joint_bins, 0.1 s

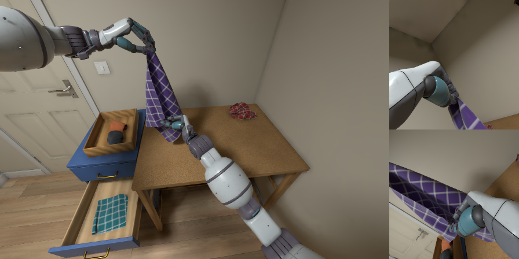R joints 35 14 -29 106 11 -30 97, 761 70 1052, 41 91 -10, 91 -41 0, 0, tips 20 49 154, 31 62 155, 6 60 154. L joints 133 43 -124 81 35 46 72, 821 84 1366, 22 -78 -58, -16 56 -81, 0, tips 15 -48 154, 26 -59 153, 6 -63 156. Torso joints 524. Base. Head -7 41. Camera 166 -10 1506, 75 -9 -66, -12 -99 0

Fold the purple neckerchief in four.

128 128 128 128 128 128 128 1 128 128 128 128 128 128 128 128 128 128 128 128 128 128 128 128 0 128 128 128 128 128 128 128 128 128 128 128 128 128 128 128
